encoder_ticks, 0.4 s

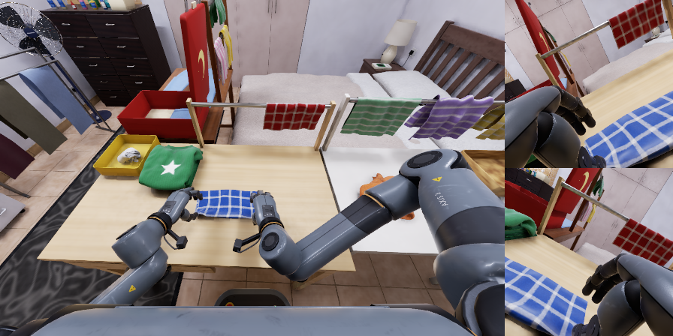R joints 68 45 -119 133 -15 -90 136, 399 -8 857, 36 19 -91, 93 -3 36, 40, tips 16 19 123, 26 75 124, 6 75 125, -15 75 121. L joints -33 49 -24 137 -17 -32 63, 409 193 860, 35 -24 -90, -93 4 -37, 40, tips 16 -19 123, 26 -75 125, 6 -75 125, -15 -75 121. Torso joints 650. Base. Head 0 50. Camera 127 0 1401, 64 0 -77, 0 -100 0
2819,2564,691,3561,1876,1021,3597,40,16,19,123,26,75,124,6,75,125,-15,75,121,1669,2604,1775,3612,1853,1686,2761,40,16,-19,123,26,-75,125,6,-75,125,-15,-75,121,650,0,0,2048,2048,2617

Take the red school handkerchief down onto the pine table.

2866,2651,718,3627,1928,1064,3571,42,16,19,123,26,75,124,6,75,125,-15,75,121,1757,2641,1751,3668,1925,1562,2762,41,17,-18,123,26,-75,124,6,-75,125,-15,-76,121,650,0,0,2048,2048,2617
